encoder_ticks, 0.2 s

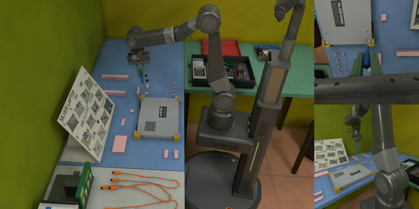R joints -7 23 80 3 84 85, 500 0 195, -12 5 -99, 97 21 -11, 13. Torso joints 374. Base. Camera 96 1314 1151, 18 -74 -65, -97 -24 0
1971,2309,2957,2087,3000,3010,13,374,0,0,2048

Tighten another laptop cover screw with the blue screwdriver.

1910,2299,2976,2053,2986,2802,4,373,0,0,2048
